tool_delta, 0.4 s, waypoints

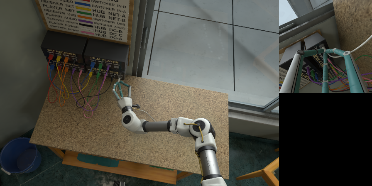R -18 1237 666, -24 29 92, -78 51 -37, 5, tips 0 -13 199, 6 3 199, -6 3 199. Base. Camera 1419, 8 89 44, 100 -8 0

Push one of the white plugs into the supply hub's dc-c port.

R500495504526499500499t500500501i488496496m511496496 B500500500
